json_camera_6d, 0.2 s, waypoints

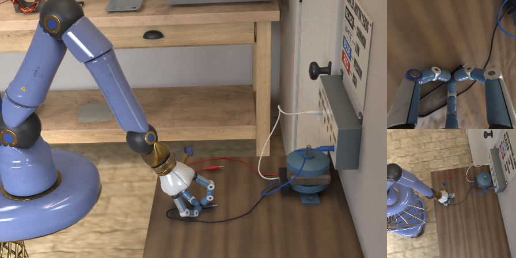R 20 199 1447, 56 71 43, 47 16 -87, 9, tips 0 -11 132, 13 7 130, -9 6 133. Base. Camera 885, -6 -87 -49
{"arm": {"position": [0.020, 0.199, 1.447], "rotation": [0.684, -0.689, 0.238, 0.467, 0.165, -0.869], "gripper": 0.009, "thumb": [0.000, -0.011, 0.132], "index": [0.013, 0.007, 0.130], "middle": [-0.009, 0.006, 0.133]}, "base": [0.000, 0.000, 0.000]}

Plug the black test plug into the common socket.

{"arm": {"position": [0.021, 0.199, 1.447], "rotation": [0.684, -0.689, 0.237, 0.469, 0.167, -0.867], "gripper": 0.000, "thumb": [0.000, -0.008, 0.130], "index": [0.012, 0.007, 0.131], "middle": [-0.004, 0.003, 0.129]}, "base": [0.000, 0.000, 0.000]}
